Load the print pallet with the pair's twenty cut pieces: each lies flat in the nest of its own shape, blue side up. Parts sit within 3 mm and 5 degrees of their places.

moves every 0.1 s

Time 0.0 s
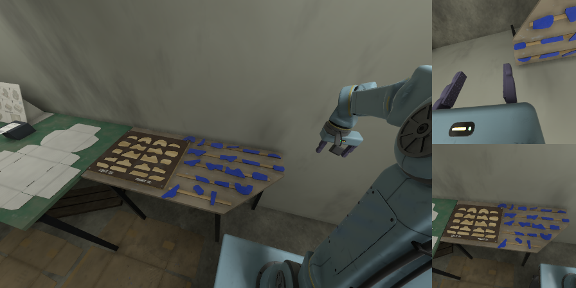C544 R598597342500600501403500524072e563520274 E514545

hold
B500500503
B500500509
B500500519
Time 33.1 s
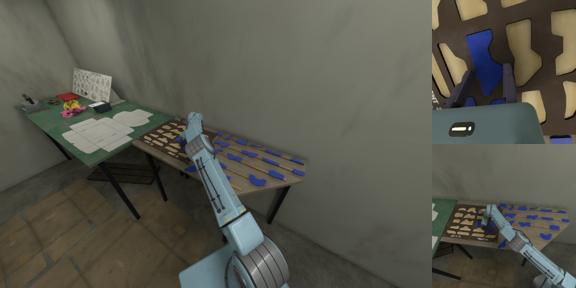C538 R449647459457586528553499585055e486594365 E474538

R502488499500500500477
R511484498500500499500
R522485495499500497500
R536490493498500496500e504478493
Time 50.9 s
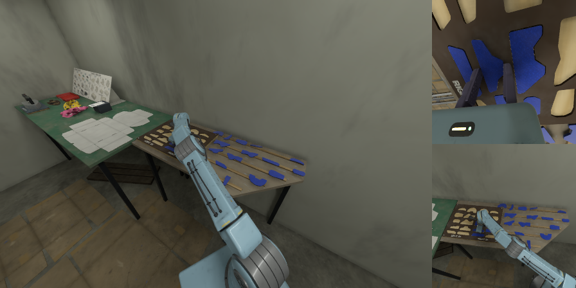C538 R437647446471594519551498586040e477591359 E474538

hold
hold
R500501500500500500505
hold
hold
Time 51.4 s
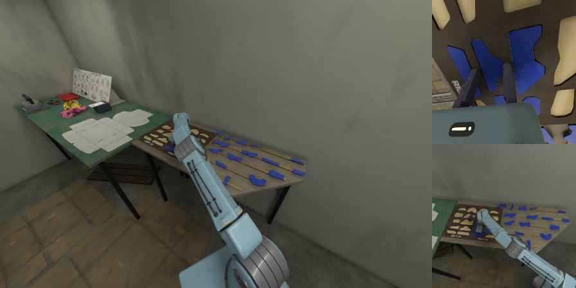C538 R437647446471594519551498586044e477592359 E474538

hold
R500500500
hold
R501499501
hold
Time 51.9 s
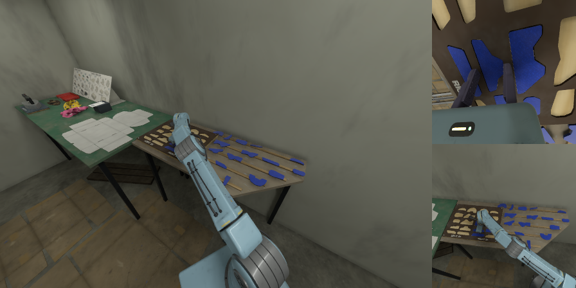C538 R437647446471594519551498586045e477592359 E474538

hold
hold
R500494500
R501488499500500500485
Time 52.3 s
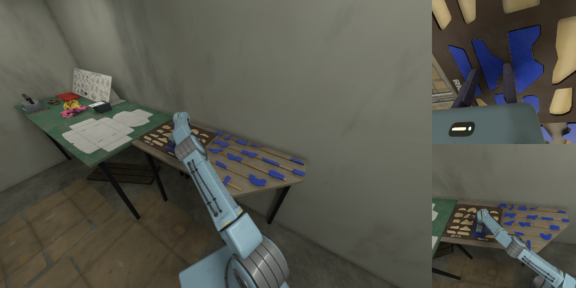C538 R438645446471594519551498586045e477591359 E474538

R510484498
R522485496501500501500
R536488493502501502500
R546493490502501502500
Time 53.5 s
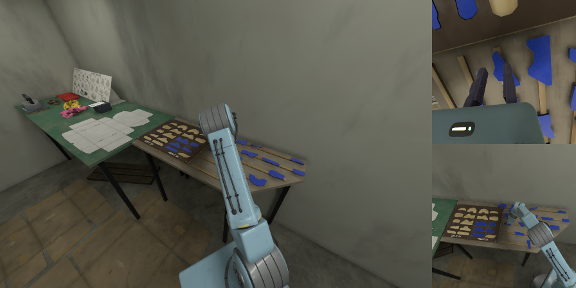C538 R501639433464589528554495584030e503555350 E474538

R560499488502500502500
R561499488502501502500
R560499488502501503500
R560500488501501503500
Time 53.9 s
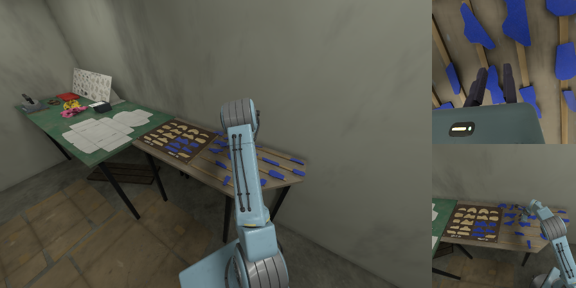C538 R527639428461587531555495584030e519550350 E474538

R560500489501501502500
R560500488502501502500
R561499488502501503500
R559500488502501503500
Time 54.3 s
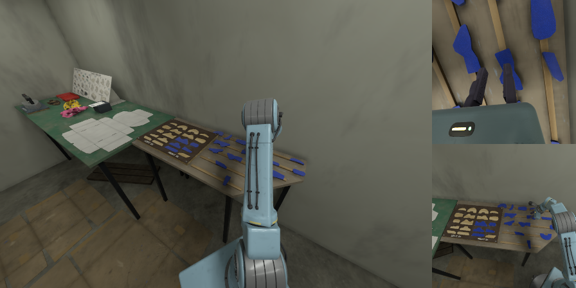C538 R553638423458584534556494583030e535550350 E474538

R560500488502501502500
R560500488502500502500
R560500488502500502500
R560500488502501503500
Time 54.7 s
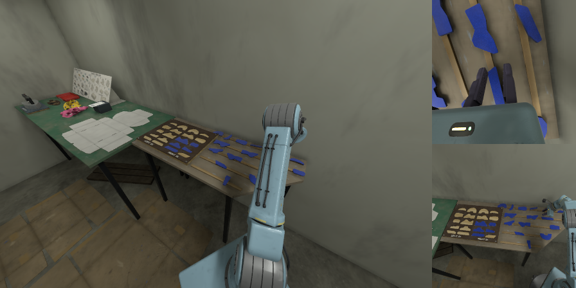C538 R579638418456582537557494582030e552553350 E474538

R559499488503501503500
R560500488503501502500
R561500488502501502500
R558501489502501502500
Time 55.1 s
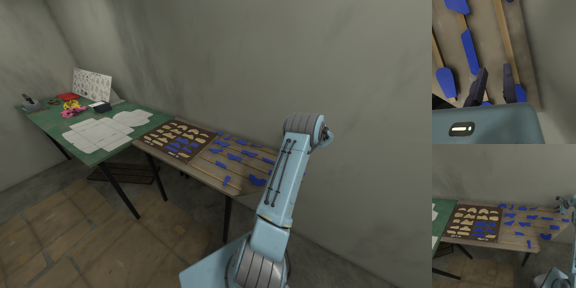C538 R606638413453579540558493581030e570560349 E474538

R553504490502501502500
R546508491502500502500
R535512493
R523513495501501501500
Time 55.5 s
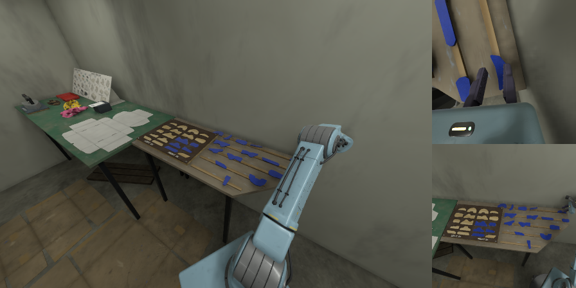C538 R623642409451577542558493581030e585570347 E474538

R511508498
hold
hold
hold
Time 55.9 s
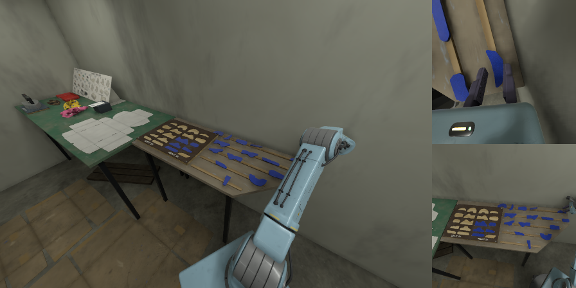C538 R625643409451576542559493580030e588572347 E474538

R500506499
R499512499
R499513499
R499510499
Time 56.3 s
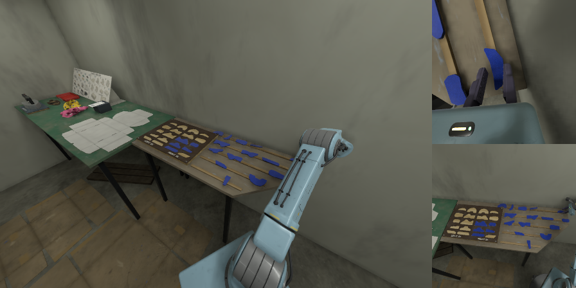C538 R625648409451576542559493580030e588574347 E474538

R500506499
R500504500
hold
hold
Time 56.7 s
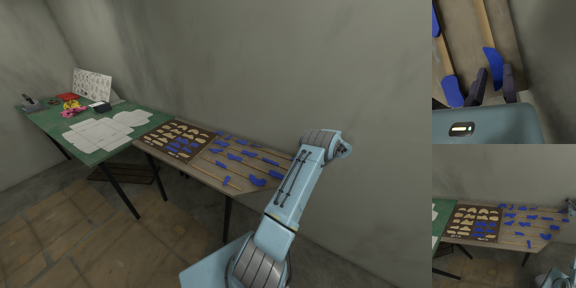C538 R625649409451576542559493580030e588575348 E474538

R500500500500500500490
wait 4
R500500500500500500497
R500500500500500500497
hold
hold
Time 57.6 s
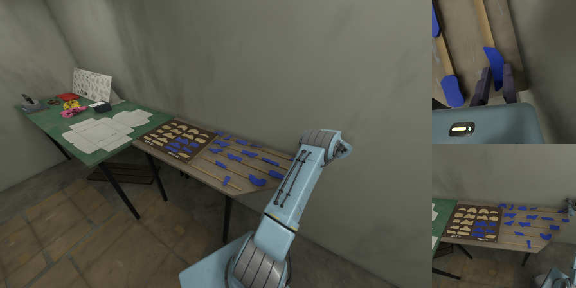C538 R625649409451576542559493580022e588575348 E474538

R500494500
R498487500
R490479504
R479476510
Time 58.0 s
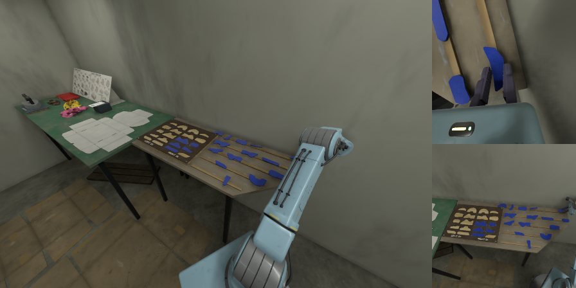C538 R623644409452576543559493580022e586571347 E474538

R465482516
R455491521
R448497525
R444498526499499501500
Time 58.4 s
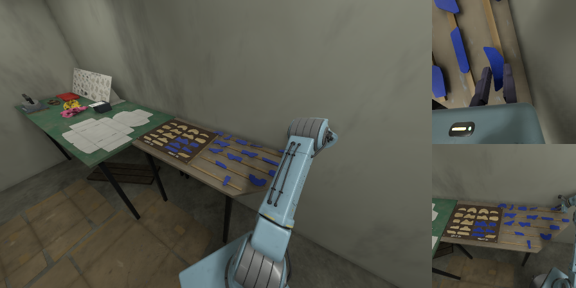C538 R605639418452576543559493580022e574564350 E474538

R442499526
R442500526
R443500526
R443500527
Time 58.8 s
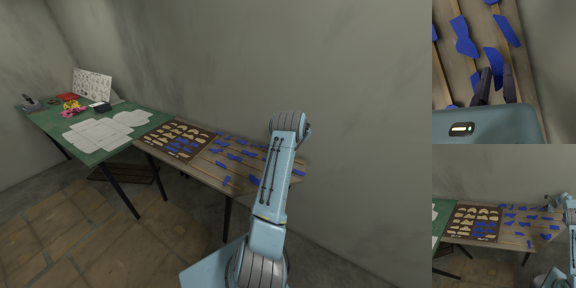C538 R580639429450576542559494581022e559560354 E474538

R443500526
R442500526499500500500
R443500526
R442500527
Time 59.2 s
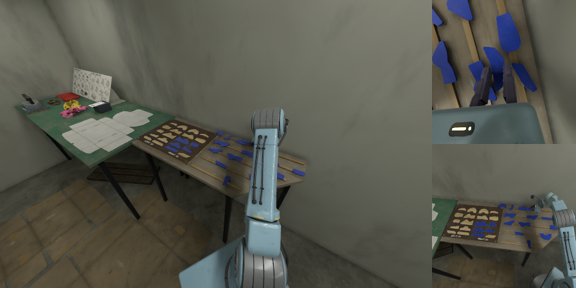C538 R555639440450577541559495581022e544561358 E474538

R442500527
R443500527
R443501526
R443500526500500501500
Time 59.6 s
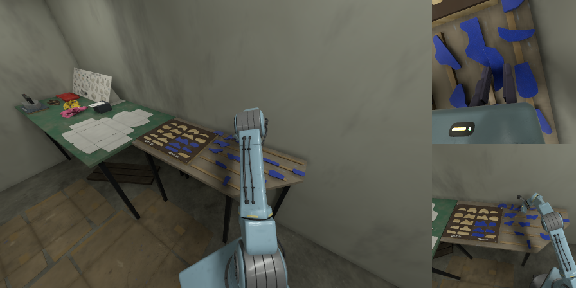C538 R529639452450577541558495581022e530565362 E474538

R443500526
R443500526
R443500526500499500500
R443500526
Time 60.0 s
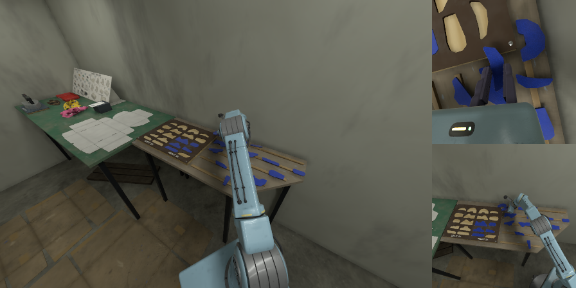C538 R508639462450576540558496581022e517574367 E474538

R449502524500500500500
R456503520
R468505515
R479505510
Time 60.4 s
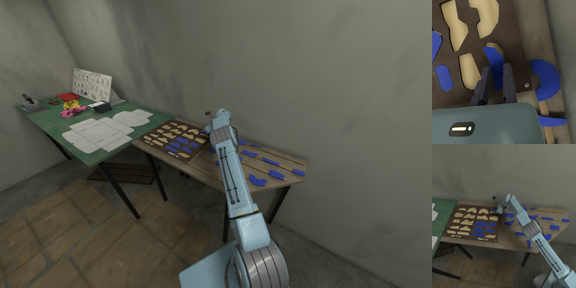C538 R486640471449577540558496581022e509587371 E474538

R490503505500500501500
R497501502
R501500500500500500500
R500500500
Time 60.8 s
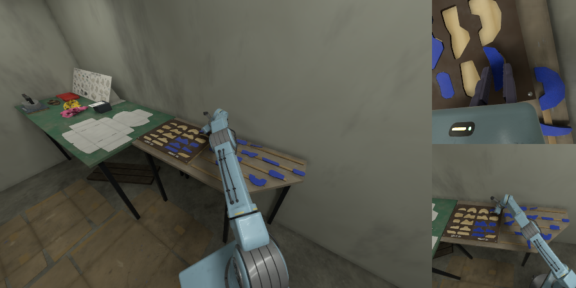C538 R482641473449577540558496581022e509590372 E474538

R500500500
R501505500
R501510500
R501510501
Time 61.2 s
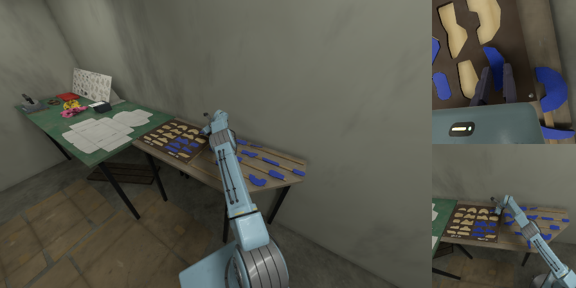C538 R483643473449577540558496581022e509591372 E474538

R500508501
R500506500
R500505499
R500503500500500499500
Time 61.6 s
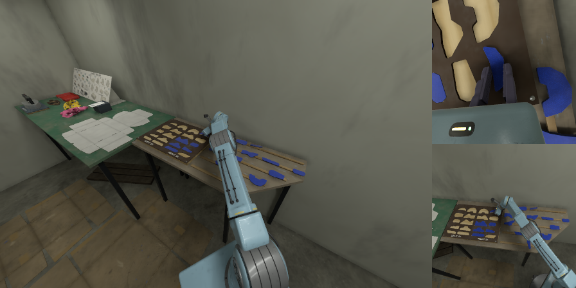C538 R483646473449577540558496581022e509592373 E474538

R500502500
hold
hold
hold
R500500500500500500505
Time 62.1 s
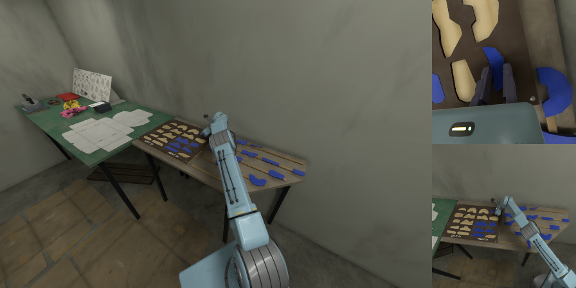C538 R483646473450577540558496581022e509593373 E474538

hold
hold
hold
hold
R501499501
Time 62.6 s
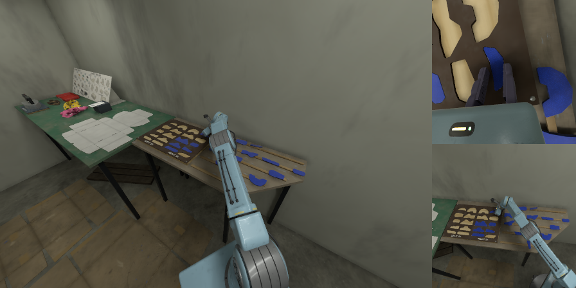C538 R483646473450577540558496581027e509593373 E474538

hold
hold
hold
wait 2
R500494500
